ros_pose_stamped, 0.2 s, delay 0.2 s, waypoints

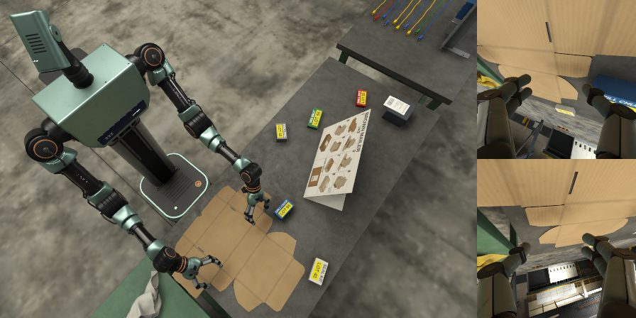R 724 -209 889, 67 27 -70, -21 96 18, 79, tips 0 -49 146, 12 47 147, -12 47 147. L 718 114 887, 48 -36 -80, 15 93 -32, 78, tips 0 49 145, 12 -47 147, -12 -47 147. Base. Camera 860 -93 2093, -30 28 -91, 76 64 -6
right_pose: {position: {x: 0.7242, y: -0.2088, z: 0.8890}, orientation: {x: -0.063, y: 0.919, z: 0.121, w: 0.370}}
right_gripper: {position: 0.0793}
right_thumb: {thumb_x: 0.0000, thumb_y: -0.0490, thumb_z: 0.1456}
right_index: {index_x: 0.0115, index_y: 0.0474, index_z: 0.1466}
right_middle: {middle_x: -0.0115, middle_y: 0.0474, middle_z: 0.1466}
left_pose: {position: {x: 0.7177, y: 0.1138, z: 0.8866}, orientation: {x: 0.032, y: 0.949, z: -0.180, w: 0.258}}
left_gripper: {position: 0.0785}
left_thumb: {thumb_x: 0.0000, thumb_y: 0.0486, thumb_z: 0.1453}
left_index: {index_x: 0.0115, index_y: -0.0470, index_z: 0.1467}
left_middle: {middle_x: -0.0115, middle_y: -0.0470, middle_z: 0.1467}
base: {forward: 0.0000, left: 0.0000, turn_left: 0.000}

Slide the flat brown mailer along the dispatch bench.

right_pose: {position: {x: 0.7260, y: -0.2079, z: 0.8700}, orientation: {x: -0.061, y: 0.921, z: 0.116, w: 0.366}}
right_gripper: {position: 0.0789}
right_thumb: {thumb_x: 0.0000, thumb_y: -0.0485, thumb_z: 0.1451}
right_index: {index_x: 0.0115, index_y: 0.0471, index_z: 0.1466}
right_middle: {middle_x: -0.0115, middle_y: 0.0471, middle_z: 0.1466}
left_pose: {position: {x: 0.7172, y: 0.1155, z: 0.8704}, orientation: {x: 0.030, y: 0.949, z: -0.180, w: 0.258}}
left_gripper: {position: 0.0787}
left_thumb: {thumb_x: 0.0000, thumb_y: 0.0488, thumb_z: 0.1453}
left_index: {index_x: 0.0115, index_y: -0.0473, index_z: 0.1467}
left_middle: {middle_x: -0.0115, middle_y: -0.0473, middle_z: 0.1467}
